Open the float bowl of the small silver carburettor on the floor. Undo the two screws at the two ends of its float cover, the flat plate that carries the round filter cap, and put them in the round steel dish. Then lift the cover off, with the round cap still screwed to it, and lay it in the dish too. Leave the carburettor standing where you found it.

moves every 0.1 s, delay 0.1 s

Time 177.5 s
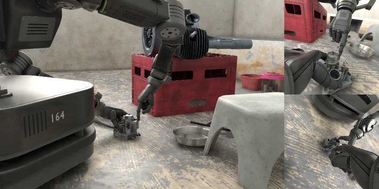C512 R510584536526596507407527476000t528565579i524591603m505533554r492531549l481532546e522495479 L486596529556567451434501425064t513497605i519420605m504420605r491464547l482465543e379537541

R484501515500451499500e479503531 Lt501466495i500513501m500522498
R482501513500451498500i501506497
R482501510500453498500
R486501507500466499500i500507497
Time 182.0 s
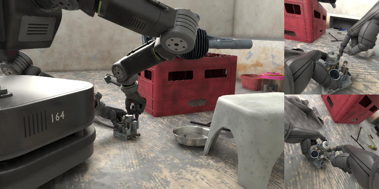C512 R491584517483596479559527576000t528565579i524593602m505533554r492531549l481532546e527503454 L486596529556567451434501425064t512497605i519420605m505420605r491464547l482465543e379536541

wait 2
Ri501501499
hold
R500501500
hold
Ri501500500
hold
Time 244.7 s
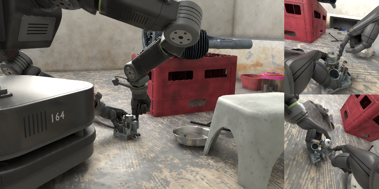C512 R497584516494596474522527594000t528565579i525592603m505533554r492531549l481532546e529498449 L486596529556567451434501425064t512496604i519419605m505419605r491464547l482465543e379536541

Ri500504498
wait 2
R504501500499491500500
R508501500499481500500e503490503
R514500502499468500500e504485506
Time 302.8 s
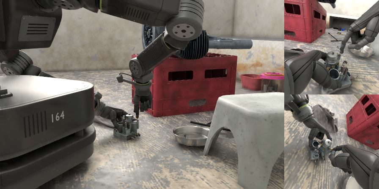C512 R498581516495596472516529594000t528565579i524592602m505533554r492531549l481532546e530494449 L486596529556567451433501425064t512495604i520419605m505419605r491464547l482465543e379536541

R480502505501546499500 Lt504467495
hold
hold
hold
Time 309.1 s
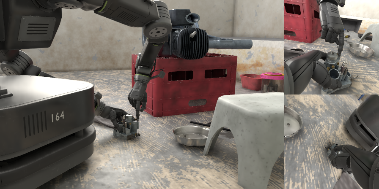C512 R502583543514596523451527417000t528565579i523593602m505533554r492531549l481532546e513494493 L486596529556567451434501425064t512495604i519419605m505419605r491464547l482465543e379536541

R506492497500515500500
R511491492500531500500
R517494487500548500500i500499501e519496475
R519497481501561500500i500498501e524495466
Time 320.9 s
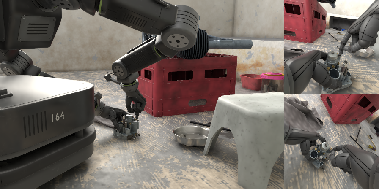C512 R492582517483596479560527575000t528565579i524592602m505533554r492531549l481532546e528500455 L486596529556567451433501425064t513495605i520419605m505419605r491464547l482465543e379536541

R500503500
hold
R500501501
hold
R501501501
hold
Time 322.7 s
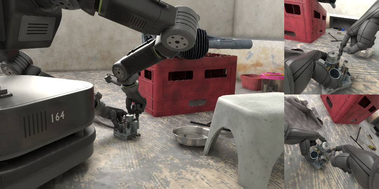C512 R492583517483596479560527576000t528565579i524592603m505533554r492531549l481532546e527501455 L486596529556567451434501425064t514495605i520419605m505419605r491464547l482465543e379536541

R511501496499474500500
R514501496499466500500
R517501498499461500500i501504498e506482494
R519501499499459500500e506480498 Lt500467495i499512502m500523497
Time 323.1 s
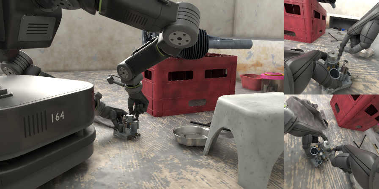C512 R495583516489596476540527588000t528565579i524591603m505533554r492531549l481532546e529498452 L486596529556567451434501425064t514495605i520419605m505419605r491464547l482465543e379536541

R519501502499459500500
R519501503499459500500
R518501506499459500500
R517501508499458500500i500505498
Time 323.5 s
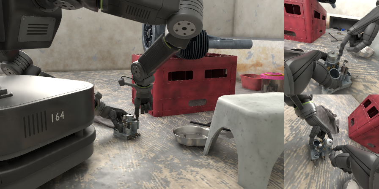C512 R501583516502596473494527596000t528565579i525591602m505533554r492531549l481532546e531492451 L486596529556567451434501425064t513495605i520418605m505419605r491464547l482465543e379536542

R516501511499458499500
R515501513499459499500i499505498
R513501515499459499500
R511501516499459499500i498505498
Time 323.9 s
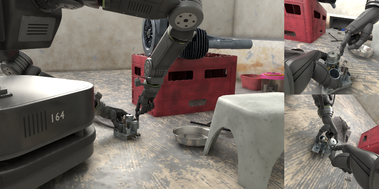C512 R507583520514596477450527582000t528565579i526591602m505533554r492531549l481532546e531487457 L486596529556567451434501425064t513495605i520418605m505419605r491464547l482465543e379536542

R509501517500459499500
R507501518500459499500i497505498
R505501519500459499500e490510529
R503501520500459499500i496505498e488509532
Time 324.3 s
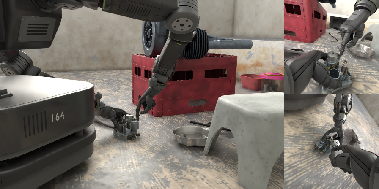C512 R511583525523596486417527549000t528565579i526592602m505533554r492531549l481532546e529490464 L486596529556567451434501425064t513495605i519418605m505419605r491464547l482465543e379536542

R500501520500459499500e486508534
R497501520500459499500i495505499
R494501519500459498500i495504499
R493501519501459498500i494504499
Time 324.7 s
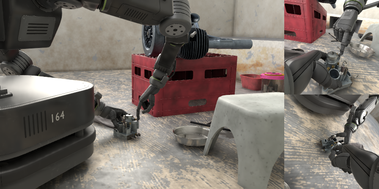C512 R511583531526596498404526505000t528565579i526592602m505533554r492531549l481532546e525493474 L486596529556567451434501425064t512495605i519418605m505419605r491464547l482465543e379536541

R491501518501459498500i494505498
R489502517501459499500e482504530
R486502516501459499500i494505498
R484502514501459499500i493505498
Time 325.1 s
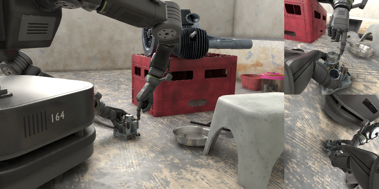C512 R509583537524596511413527459000t528565579i526593602m505533554r492531549l481532546e519495483 L486596529556567451434501425064t512495605i519418605m505419605r491464547l482465543e379536541

R482502512501459499500
R482502509501462499500
R486502506501473499500
Ri493505497
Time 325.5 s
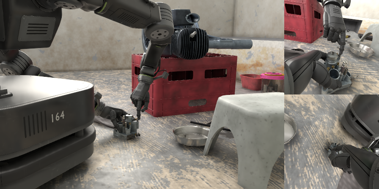C512 R504583542516596521443527423000t528565579i525593602m505533554r492531549l481532546e514496491 L486596529556567451434501425064t512495605i519418605m505419605r491464547l482465543e379536541

Ri492505497
Ri492504498
Ri492502499
hold
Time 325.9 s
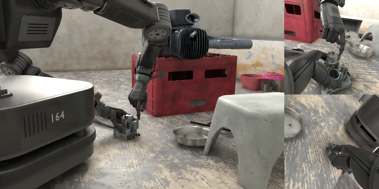C512 R503583543514596523453527416000t528565579i525594601m505533554r492531549l481532546e513496493 L486596529556567451434501425064t512495605i519418605m505419605r491464547l482465543e379536541

R500500500502504501500i492501499
R503498499502507501500e504497497
R505495498502511500500
R505491498501517500500
R509491494501533500500
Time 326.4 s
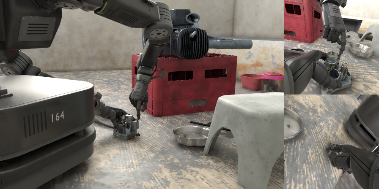C512 R504583542515596523449527419000t528565579i523594601m505533554r492531549l481532546e514495492 L486596529556567451434501425064t512495605i519418605m505419605r491464547l482465543e379536541

R514493489501549500500i502499501e518496476
R518497482501561500500i505498502e523496466
R517498478500566501500i505497502e525494458
R513499474500567501500i504498501e525493453 Lt503467495
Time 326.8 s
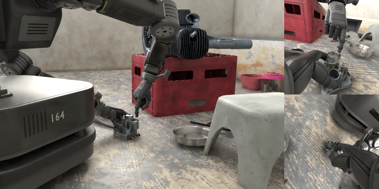C512 R508581539525596514417529452000t528565579i521594601m505533554r492531549l481532546e519493485 L486596529556567451434501425064t512495605i520418605m505419605r491464547l482465543e379536541

R508499472500567501500i502499500e523489451
R502499471501567500500e520486452
R497499470501567500500e516484457
R490499472501566501500e512485463
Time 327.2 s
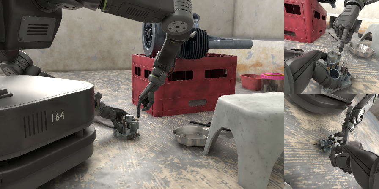C512 R512581529528596492408529525000t528565579i524592602m505533554r492531549l481532546e527490469 L486596529556567451433501425064t512495605i520418605m505419605r491464547l482465543e379536542

R484499474500566502500e508498461
R478499478501566502500e504513459
R476499482501567501500
R474499488501568500500
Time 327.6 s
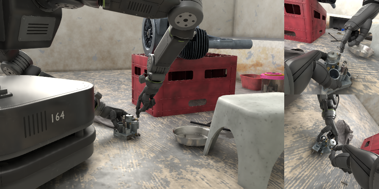C512 R507581519514596475452529583000t528565579i524592602m505533554r492531549l481532546e531488455 L486596529556567451433501425064t512495605i520418605m505419605r491464547l482465543e379536541

R473499493501568499500
R472500499501568499500 Lt504467495
R473502504501564499500
R480502505501546499500e492521517
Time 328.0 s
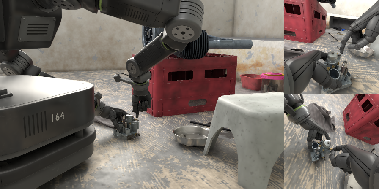C512 R497581516493596472525529592000t528565579i524592602m505533554r492531549l481532546e530496449 L486596529556567451433501425064t512495605i520418605m505419605r491464547l482465543e379536542

hold
hold
R499500500500502500500
hold
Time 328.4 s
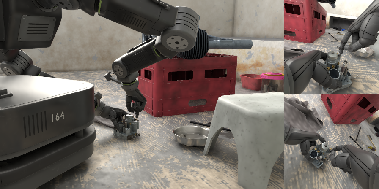C512 R492581517483596478560527576000t528565579i524592602m505533554r492531549l481532546e527501454 L486596529556567451433501425064t513495605i520418605m505419605r491464547l482465543e379536541

R500499500500500500500
R502499499500496500500
R510497497500478500500
R519494495500458500500
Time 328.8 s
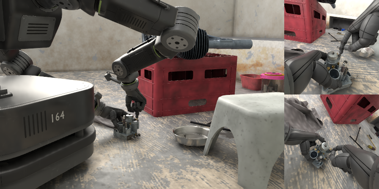C512 R492581517483596478559527576000t528565579i524592602m505533554r492531549l481532546e527501453 L486596529556567451433501425064t513495605i520418605m505419605r491464547l482465543e379536541

R526493497500442500500
R529493500500436500500e509469492
R529494506500434500500
R528494512501434500500
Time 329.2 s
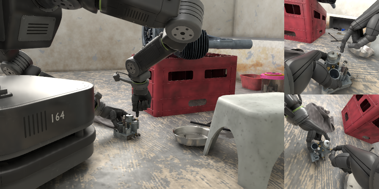C512 R499580516497596471509529595000t528565579i524592602m505533554r492531549l481532546e530494448 L486596529556567451433501425064t513495605i520418605m505419605r491464547l482465543e379536541

R525494518501435500500
R522495522501435500500
R517495526500434500500
R511495528500434501500
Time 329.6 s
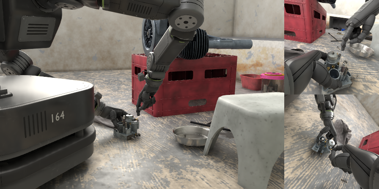C512 R509579520518596478440529575000t528565579i524592602m505533554r492531549l481532546e531488455 L486596529556567451433501425064t513495605i520418605m505419605r491464547l482465543e379536542

R504494530500434501500
R500495529500437501500e484508546
R498496521501455500500
hold
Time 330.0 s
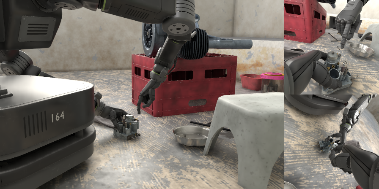C512 R512577531527596496405527512000t528565579i524592602m505533554r492531549l481532546e527492469 L486596529556567451433501425064t513495605i520418605m505419605r491464547l482465543e379536542

hold
hold
hold
R499505502500495500500
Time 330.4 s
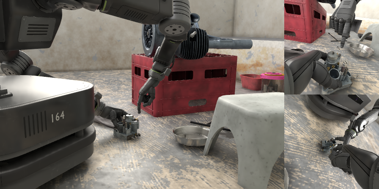C512 R512577534527596502404528493000t528565579i524592602m505533554r492531549l481532546e525492474 L486596529556567451433501425064t513495605i520418605m505419605r491464547l482465543e379536542

R498510504500490500500
R496512505500487500500
R496511505500488499500
R498508503500492499500
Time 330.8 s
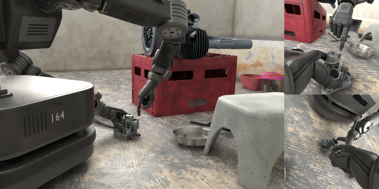C512 R511580535527596505405527482000t528565579i524592602m505533554r492531549l481532546e524494476 L486596529556567451434501425064t513495605i520418605m505419605r491464547l482465543e379536542

R499505502
hold
hold
hold
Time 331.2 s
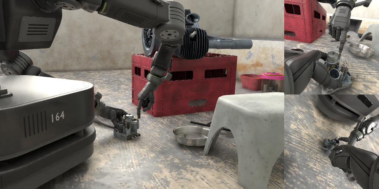C512 R511582536527596507407528477000t528565579i524592602m505533554r492531549l481532546e522495478 L486596529556567451433501425064t513495605i520418605m505419605r491464547l482465543e379536542

R499500500
R499501499
R499503499
R500504499
hold
R500502500
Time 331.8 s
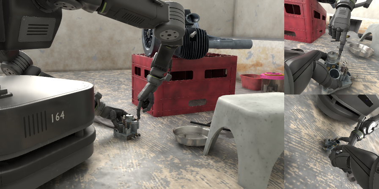C512 R511583536527596507407528477000t528565579i524592602m505533554r492531549l481532546e522496478 L486596529556567451434501425064t513495605i520418605m505419605r491464547l482465543e379536542

hold
hold
hold
R499502500
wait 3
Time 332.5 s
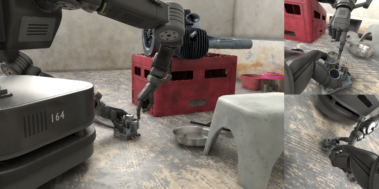C512 R510583536526596506406527477000t528565579i524591602m505533554r492531549l481532546e522496478 L486596529556567451433501425064t513495605i520418605m505419605r491464547l482465543e379536542

R499502499
hold
Ri500502500
hold
R500502500i500503499
hold
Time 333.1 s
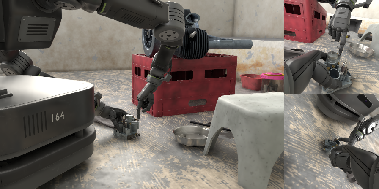C512 R510583536526596506406527477000t528565579i524591603m505533554r492531549l481532546e522496478 L486596529556567451433501425064t513495605i520418605m505419605r491464547l482465543e379536542

hold
R499502500i500504499
hold
Ri500504498
R499501499i500504498
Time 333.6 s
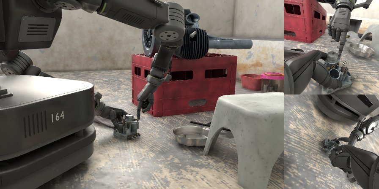C512 R510583536526596506406527477000t528565579i524591603m505533554r492531549l481532546e522496478 L486596529556567451434501425064t513495605i520418605m505419605r491464547l482465543e379536542

Lt502467495i500513501
hold
Ri500505498
Ri501505498
R500502500
hold
Ri501505498
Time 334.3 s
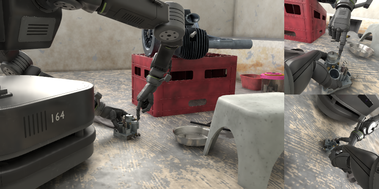C512 R510583535527596506406527477000t528565579i524591602m505533554r492531549l481532546e522496478 L486596529556567451434501425064t513495605i520419605m505419605r491464547l482465543e379536542

R499502500
hold
Ri501506498
hold
R499502500500499499500
R498502502500493499500i500507497
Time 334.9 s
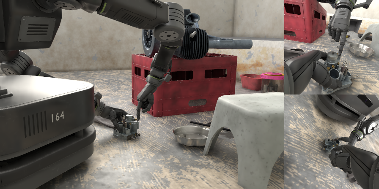C512 R510583536526596506406527477000t528565579i524592603m505533554r492531549l481532546e522496479 L486596529556567451434501425064t512495605i520419605m505419605r491464547l482465543e379536542

R497502505500485499500
R494502509501475499500
R491501511501468499500i501507496e487501521
R488501512501463499500e485500524
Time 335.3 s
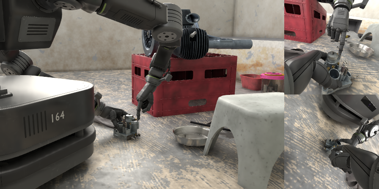C512 R509583537525596510411527464000t528565579i524593602m505533554r492531549l481532546e520497481 L486596529556567451434501425064t512495605i520419605m505419605r491464547l482465543e379536542

R487501511500463499500i501506497e484500524
R490501507500473499500i500505498
hold
hold
